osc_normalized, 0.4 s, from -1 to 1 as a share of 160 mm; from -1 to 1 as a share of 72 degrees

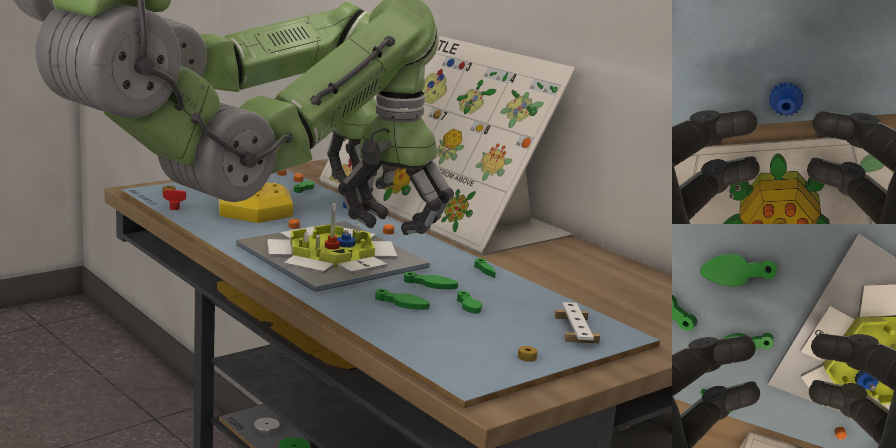R 488 -114 85, 5 3 -100, -48 88 0, 35, tips 18 -26 130, 18 26 131, -18 25 131, -18 -26 131. L 652 175 38, 15 -2 -99, 12 99 0, 35, tips 18 26 131, 18 -25 131, -18 -25 130, -18 25 130. Base. Camera -344 -1142 522, 55 77 -31, 82 -57 5

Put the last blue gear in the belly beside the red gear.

[-0.036, -0.308, -0.056, -0.001, 0.021, -0.603, 0.44, 0.000, 0.000, 0.000, 0.000, 0.000, 0.000, 0.000, 0.000, 0.000, 0.000, 0.000, 0.000, 0.000, 0.000, 0.000, 0.000, 0.000, 0.000, 0.44, 0.000, 0.000, 0.000, 0.000, 0.000, 0.000, 0.000, 0.000, 0.000, 0.000, 0.000, 0.000, 0.000, 0.000, 0.000]
